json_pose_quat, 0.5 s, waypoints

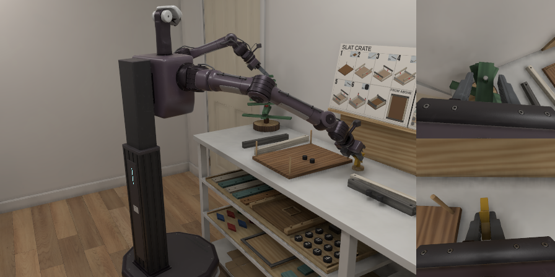R 549 -722 57, 70 -6 -71, -9 -100 0, 14. L 738 -6 330, 54 -45 -71, -64 -77 0, 44. Base. Camera -929 -1543 668, 59 75 -30, 78 -63 -4
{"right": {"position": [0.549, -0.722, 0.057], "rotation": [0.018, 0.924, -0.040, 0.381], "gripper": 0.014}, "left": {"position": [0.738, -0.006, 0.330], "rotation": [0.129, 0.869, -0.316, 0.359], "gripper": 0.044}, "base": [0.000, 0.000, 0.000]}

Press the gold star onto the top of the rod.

{"right": {"position": [0.553, -0.690, 0.131], "rotation": [0.007, 0.924, -0.019, 0.382], "gripper": 0.000}, "left": {"position": [0.692, 0.054, 0.376], "rotation": [0.125, 0.873, -0.291, 0.370]}}
